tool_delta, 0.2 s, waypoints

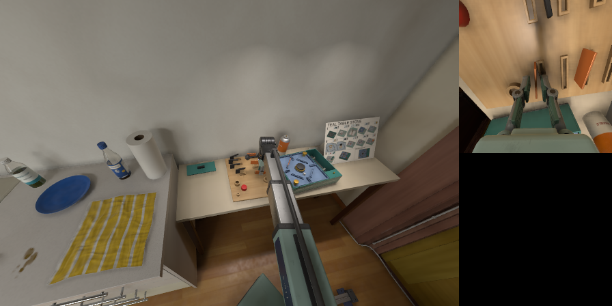R 194 747 603, 0 100 0, 1 0 100, 20. Base. Camera 789, 0 70 72, 100 0 0

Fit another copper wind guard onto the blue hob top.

R500500500500500500480 B500500500
